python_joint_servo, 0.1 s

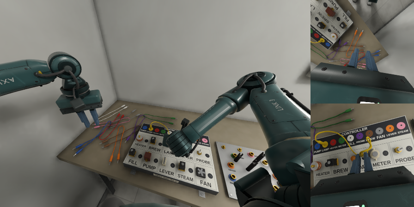R joints 99 44 -127 139 -136 91 -42, 370 -234 91, 49 -34 -80, -58 -82 -1, 11. L joints 105 29 -92 95 -77 94 -114, 459 96 257, 0 0 -100, 0 100 0, 22. Torso joints 441. Base. Head -20 34. Camera 112 -31 537, 78 -28 -56, -34 -94 0
right.servo_j([1.733, 0.768, -2.222, 2.424, -2.378, 1.589, -0.730])
right.gripper.move(0.011)
left.servo_j([1.836, 0.506, -1.604, 1.663, -1.336, 1.645, -1.981])
left.gripper.move(0.022)
torso.move(0.441)
base.move(0.000, 0.000, 0.000)
head.move(-0.352, 0.600)

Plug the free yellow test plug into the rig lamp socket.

right.servo_j([1.718, 0.756, -2.224, 2.426, -2.386, 1.596, -0.710])
right.gripper.move(0.000)
head.move(-0.353, 0.599)
